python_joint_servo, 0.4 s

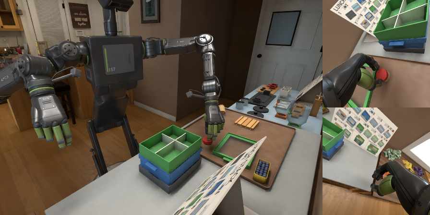R joints 28 67 -15 119 61 -84 32, 445 -352 214, -6 1 -100, 100 1 -6, 16, tips 15 31 124, 24 62 125, 6 63 125, -10 40 66, -21 39 60. L joints 101 44 -135 93 80 -18 25, 541 212 71, -1 1 -100, -83 56 1, 34, tips 15 -22 124, 23 -71 126, 6 -72 125, -10 -40 65, -21 -39 60. Torso joints 452. Base. Camera 966 -382 512, -73 55 -40, 60 80 0
right.servo_j([0.489, 1.176, -0.255, 2.082, 1.060, -1.467, 0.565])
right.gripper.move(0.016)
right.move_thumb(0.015, 0.031, 0.124)
right.move_index(0.024, 0.062, 0.125)
right.move_middle(0.006, 0.063, 0.125)
right.move_ring(-0.010, 0.040, 0.066)
right.move_little(-0.021, 0.039, 0.060)
left.servo_j([1.768, 0.762, -2.357, 1.621, 1.395, -0.309, 0.433])
left.gripper.move(0.034)
left.move_thumb(0.015, -0.022, 0.124)
left.move_index(0.023, -0.071, 0.126)
left.move_middle(0.006, -0.072, 0.125)
left.move_ring(-0.010, -0.040, 0.065)
left.move_little(-0.021, -0.039, 0.060)
torso.move(0.452)
base.move(0.000, 0.000, 0.000)

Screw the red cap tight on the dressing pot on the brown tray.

right.servo_j([0.486, 1.177, -0.255, 2.083, 1.059, -1.464, 0.566])
right.move_index(0.023, 0.063, 0.125)
right.move_middle(0.006, 0.062, 0.125)
right.move_little(-0.021, 0.039, 0.059)
left.servo_j([1.646, 0.815, -2.159, 1.692, 0.973, -0.547, 0.949])
left.gripper.move(0.028)
left.move_thumb(0.015, -0.025, 0.124)
left.move_index(0.023, -0.069, 0.126)
left.move_middle(0.006, -0.070, 0.125)
left.move_ring(-0.010, -0.040, 0.066)
left.move_little(-0.021, -0.039, 0.059)
